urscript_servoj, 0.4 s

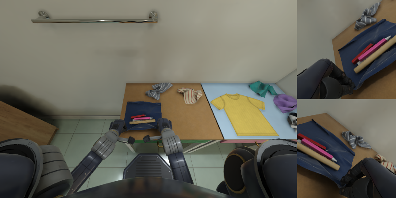R joints 22 -40 -42 123 -34 -49 16, 318 -70 829, 11 4 -99, 99 0 11, 0, tips 15 39 126, 25 51 126, 6 49 127, -10 43 56, -22 42 51. L joints -45 -39 12 129 -19 -56 45, 311 155 826, 11 -4 -99, -99 -1 -11, 0, tips 16 -43 126, 25 -50 126, 7 -48 126, -10 -43 56, -22 -42 51. Torso joints 596. Base. Head 0 54. Camera 103 1 1447, 58 0 -81, 0 -100 0
servoj([0.3896, -0.6938, -0.7335, 2.1528, -0.5912, -0.8481, 0.2712]) # right
rq_move(255) # right
set_thumb([0.015, 0.039, 0.126]) # right
set_index([0.025, 0.051, 0.126]) # right
set_middle([0.006, 0.049, 0.127]) # right
set_ring([-0.010, 0.043, 0.056]) # right
set_little([-0.022, 0.042, 0.051]) # right
servoj([-0.7770, -0.6841, 0.2149, 2.2555, -0.3349, -0.9694, 0.7771]) # left
rq_move(255) # left
set_thumb([0.016, -0.043, 0.126]) # left
set_index([0.025, -0.050, 0.126]) # left
set_middle([0.007, -0.048, 0.126]) # left
set_ring([-0.010, -0.043, 0.056]) # left
set_little([-0.022, -0.042, 0.051]) # left
set_torso([0.596])
set_base([0.000, 0.000, 0.0000])
set_head([0.0016, 0.9508])

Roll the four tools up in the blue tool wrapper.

servoj([0.3492, -0.7646, -0.6815, 2.1444, -0.6295, -0.7426, 0.3033]) # right
set_thumb([0.016, 0.053, 0.122]) # right
set_index([0.023, 0.045, 0.124]) # right
set_middle([0.005, 0.042, 0.123]) # right
servoj([-0.7402, -0.7421, 0.1429, 2.2424, -0.4355, -0.8899, 0.8565]) # left
set_thumb([0.016, -0.056, 0.122]) # left
set_index([0.023, -0.045, 0.124]) # left
set_middle([0.006, -0.042, 0.124]) # left
set_base([0.000, 0.000, 0.0002])
set_head([-0.0008, 0.9508])
